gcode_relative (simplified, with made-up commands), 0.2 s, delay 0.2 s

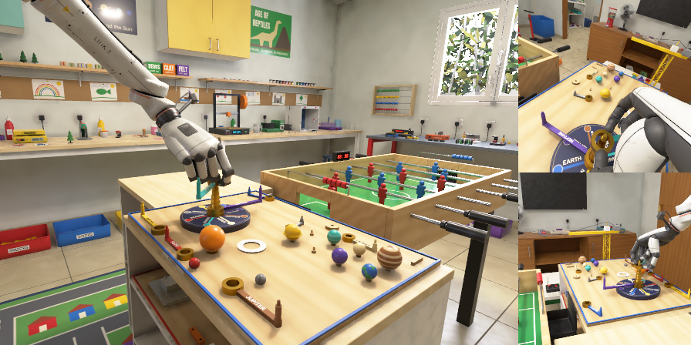R 657 53 891, 33 10 -94, 21 -98 -3, 19, tips 25 39 155, 25 94 156, 9 64 89, -15 60 80, -31 60 72. Base. Camera 292 -677 1101, 56 80 -21, 82 -57 2

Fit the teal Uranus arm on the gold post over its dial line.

G91 G1 X-0.4 Y-0.3 Z-16.8 A0.0 B0.0 C0.0 S3.6
